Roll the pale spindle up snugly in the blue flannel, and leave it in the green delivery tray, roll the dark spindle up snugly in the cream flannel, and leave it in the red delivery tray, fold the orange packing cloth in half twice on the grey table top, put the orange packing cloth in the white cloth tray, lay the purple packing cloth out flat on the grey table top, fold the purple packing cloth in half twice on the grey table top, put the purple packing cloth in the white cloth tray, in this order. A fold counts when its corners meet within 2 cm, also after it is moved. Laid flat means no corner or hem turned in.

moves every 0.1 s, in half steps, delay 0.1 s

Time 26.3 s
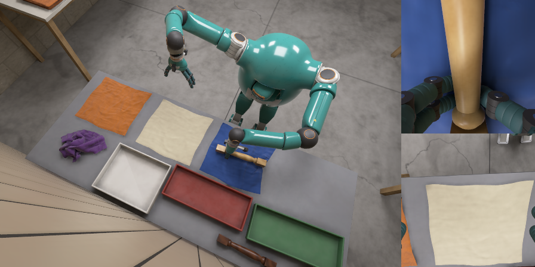C566 R478710419500600500592500461126t500425646i512574647m488574647e476676490 L546773345500600500460500408015t500516645i512485646m488482647e620705339

L500500500t500505501
Lt500505500i500495500m500496500
Lt500504500i500495500m500497500
Lt500505500i500494500m500499500
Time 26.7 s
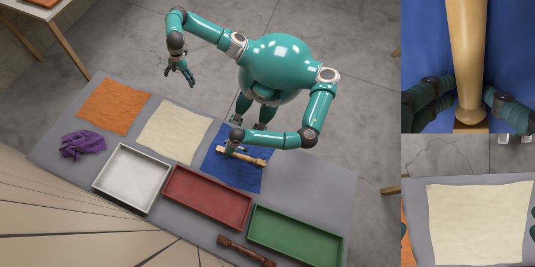C566 R478710419500600500592500461126t500425646i512574647m488574647e476676490 L546773345500600500460500408026t500523646i512481647m488477647e620705339

L500500500i500498500m500501500
Lt500505500i500498500m500500499
Lt500503500
L500500500498500499500i500497500m500497500
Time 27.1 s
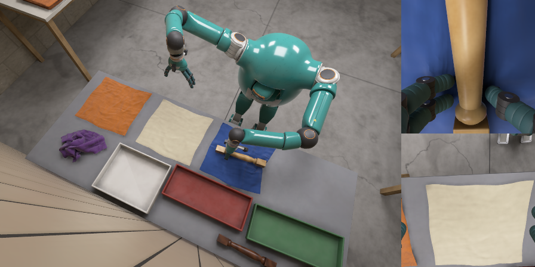C566 R478710419500600500592500461126t500425646i512574647m488574647e476676490 L546773345500600500460500408033t500527646i512477647m488477646e620705339

Lt500499500
Lt500501500i500496500m500496501
Lt500500499
L500498500t500502500i500496500m500496500
hold
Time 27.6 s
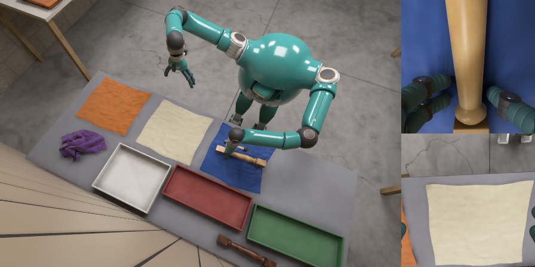C566 R478710419500600500592500461126t500425646i512574647m488574647e476676490 L546773345500600499460500408037t500528646i512474647m488474647e620705340

hold
hold
Lt500503500i500498500m500498500
hold
Lt500502500
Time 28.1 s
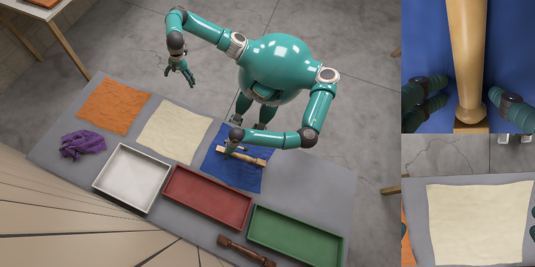C566 R478710419500600500592500461126t500425646i512574647m488574647e476676490 L546772345500600500460500408043t500531646i512470647m488470647e620705340

hold
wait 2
L500486500
L500470500
L501452498
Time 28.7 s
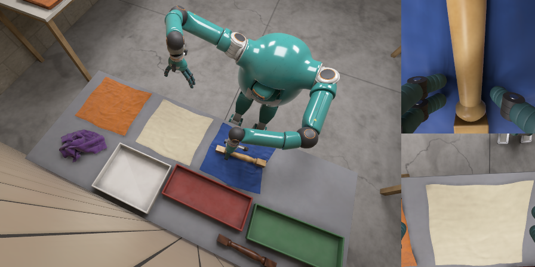C566 R478710419500600500592500461126t500425646i512574647m488574647e476676490 L546770345500600499460500408045t500532646i512470647m488469647e620704340

L501444498500502500500t500499500m500501500
L503448497500508500500
L507460498500516500500i500501500
L519468492500522500500t500496499i500504499m500503499
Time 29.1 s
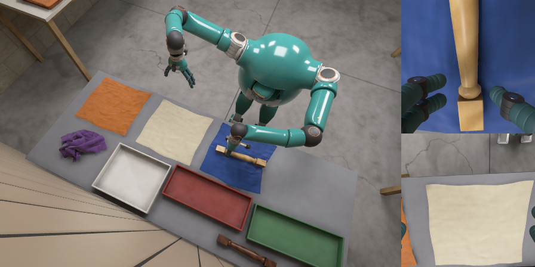C566 R478710419500600500592500461126t500425646i512574647m488574647e476676490 L547760345500600500456500410044t500531646i512470647m488470647e621698339

L531472487500528500500t500497500i500503500m500502500
L544476481500530500500t500495499i500503499m500504499
L553480479501530498500t500498500i500502500m500502500
L561484475501530498500t500497500i500503500m500503500
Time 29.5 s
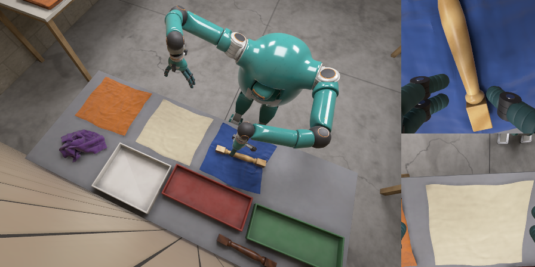C566 R478710419500600500592500461126t500425646i512574647m488574647e476676490 L554754342500600499439499421037t500527645i512473646m488473646e627695336

L565486473502530501500t500499501
L568488473502530501500t500496500i500502500m500502500
L568490473500532500500t500499500i500502500m500502500
L564492475500532500500t500497499i500502500m500502500
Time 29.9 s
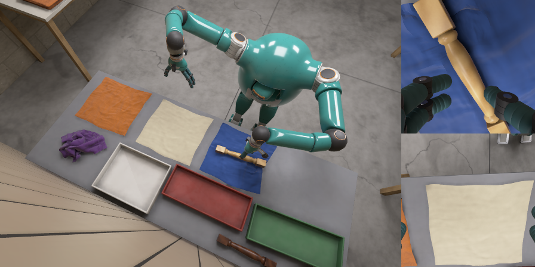C566 R478710419500600500592500461126t500425646i512574647m488574647e476676490 L567751337499600500424499435033t500525645i512475646m488475646e642694333

L560494477501530498500t500499500i500502500m500502500
L552496480501530498500t500497500
L545498482500530500500t500493498i500504499m500504499
L541500484500530500500t500499500i500501500m500501500e540492501
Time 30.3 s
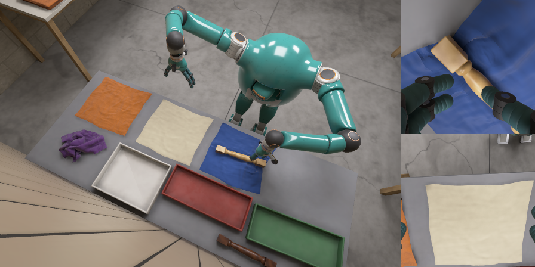C566 R478710419500600500592500461126t500425646i512574647m488574647e476676490 L581750332500600500410500457028t500522645i512477646m488477646e654693331

L540500486500530500500t500496499i500504499m500504499
L538500487500530500500t500500501i500502501m500501501
L536500488500530500500i500500501
L534500486500530500500t500495498i500504499m500504499
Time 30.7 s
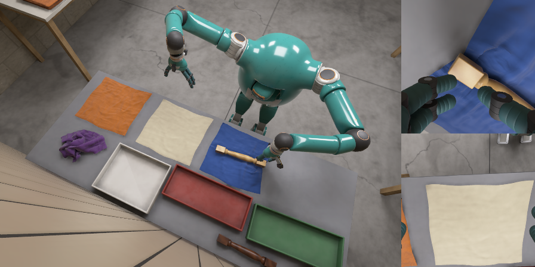C566 R478710419500600500592500461126t500425646i512574647m488574647e476676490 L590750329499600500402499478021t500519645i512480646m488480646e663692332

L534500486500530500500t500497501i500505500m500504500
L533500488500530500500t500497501m500504500
L532500490500530500500t500498502i500503501m500503501
L530502491500530500500i500504500m500504500
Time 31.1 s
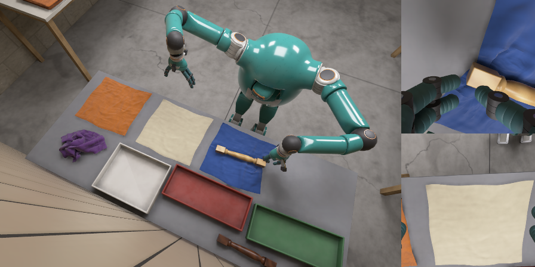C566 R478710419500600500592500461126t500425646i512574647m488574647e476676490 L597750326499600500400499501014t500516645i512484646m488483646e671692333

L529500490500530500500t500496500i500505500m500504500
L529500490500532500500m500505500
L528500491500530500500t500496498i500502499m500502499
L522500495500528500500t500491497i500506498m500506498
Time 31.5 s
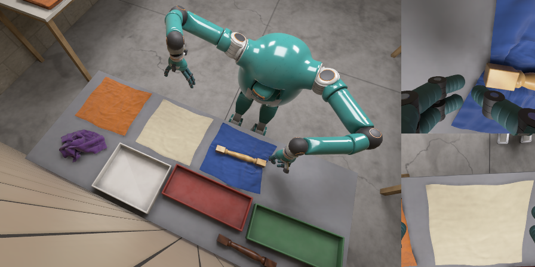C566 R478710419500600500592500461126t500425646i512574647m488574647e476676490 L603750324499600500403499524006t500512646i512489646m488488646e677692334

L518500494500524500500t500496500i500504500m500504500
L512500494500518500500
L508500496500512500500t500499501i500502501m500502501
Lt500498501i500503501m500504501
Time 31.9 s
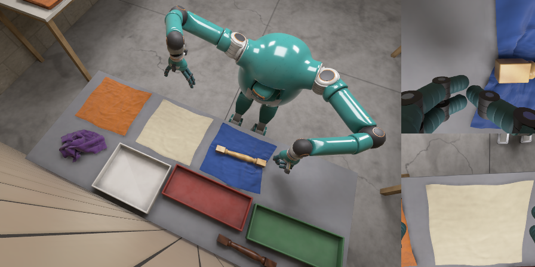C566 R478710419500600500592500461126t500425646i512574647m488574647e476676490 L607750323499600500408499539000t500507645i512493646m488492646e680692335

Lt500499500i500501500m500501500
L500500500t500494497i500505498m500505498
Lt500487494i500510496m500509496
Lt500485492i500512494m500512494
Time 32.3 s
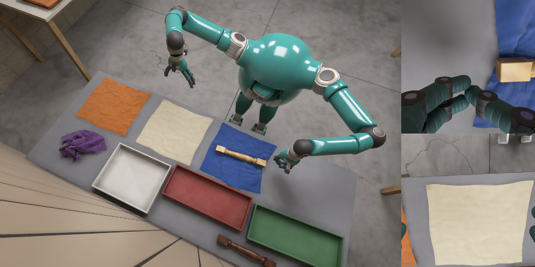C566 R478710419500600500592500461126t500425646i512574647m488574647e476676490 L607750323500600500409499540000t500504644i512495646m488495646e681692336

Lt500492496i500507497m500506497
Lt500499500i500501500m500501500
R499498502497500500500 Lt500500501m500500501
R497496503 Lt500500499i500501500
R495496503497498500500 Lt500499499
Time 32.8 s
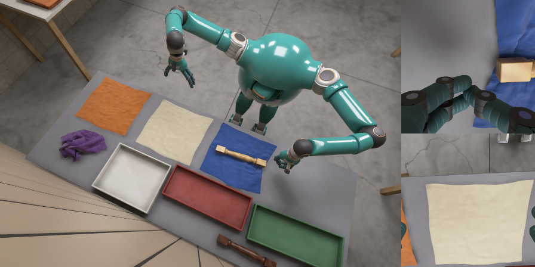C566 R478710419500600499592500461126t500425646i512574647m488574647e476676491 L607750323500600500408499540000t500504645i512495647m488495647e681692336

R495496503496498499500
R495494503494498501500 Lt500498500i500503499m500502499
R493494505493498502500e500512510
R492494507492498501500e500516513 Li500502499
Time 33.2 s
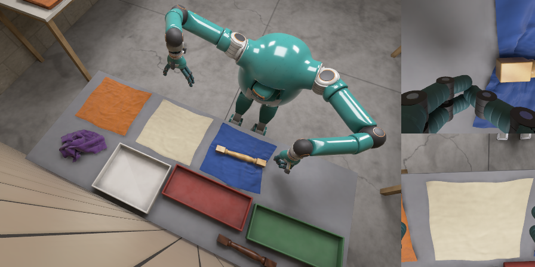C566 R477708420500600496593499462126t500425646i512574647m488574647e477676493 L607750323500600500408499540000t500504645i512496647m488495647e681692336

R492494507491498498500e501514514 Lt500499499i500501499m500501499
R492494507491498498500e501514514
R492492507490496500500e500518516
R491494505489496501500e500520516 Lt500498499i500503499m500502499
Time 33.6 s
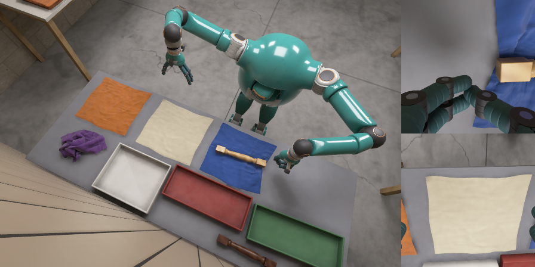C566 R475707421500599489593496464126t500425646i512574647m488574647e477680496 L607750323500600500408499540000t500504645i512496646m488495646e681692336

R491496505487494500500e500524516
R491496505488494498500e500526516
R491496505486494499500e500528516
R492498504484494497500e499536514 Li500502499
